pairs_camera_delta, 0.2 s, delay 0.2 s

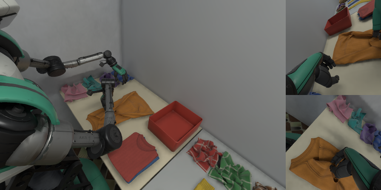R -224 100 874, 16 93 34, -55 -20 81, 0, tips 16 43 122, 20 58 124, 4 58 124, -13 55 122, -28 57 109. L -172 -97 1044, -7 77 63, -94 -26 20, 30, tips 15 -25 124, 21 -69 125, 4 -70 126, -13 -70 122, -28 -72 109. Base. Camera 707, 8 -77 -63

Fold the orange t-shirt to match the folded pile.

R: position x=-6 y=+7 z=+15 rotation rx=-0.5 ry=+0.3 rz=-0.4 grip=-1 thumb thumb_x=+1 thumb_y=+11 thumb_z=-5 index index_x=+0 index_y=-7 index_z=-2 middle middle_x=+0 middle_y=-1 middle_z=+0 little little_x=+0 little_y=+1 little_z=+0 | L: position x=+1 y=+0 z=+1 thumb thumb_x=+0 thumb_y=+0 thumb_z=+0 index index_x=+0 index_y=+1 index_z=+0 middle middle_x=+0 middle_y=+0 middle_z=+0 ring ring_x=+0 ring_y=+0 ring_z=+0 | base forward=+0 left=+0 turn_left=+0.0
